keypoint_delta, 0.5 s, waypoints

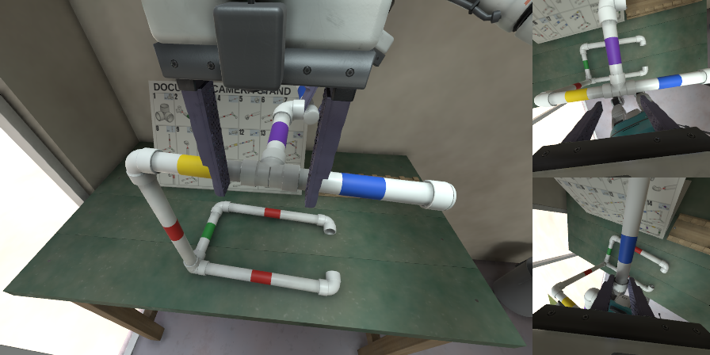R 91 197 397, -42 86 -28, 89 45 4, 32. L -1 168 159, 0 100 0, 99 0 -16, 88. Base. Head -10 44. Camera 536, 0 69 72, 100 0 0

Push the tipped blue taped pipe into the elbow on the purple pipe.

R472470491489493520469489506 L500516500500500501500500501 B500500500
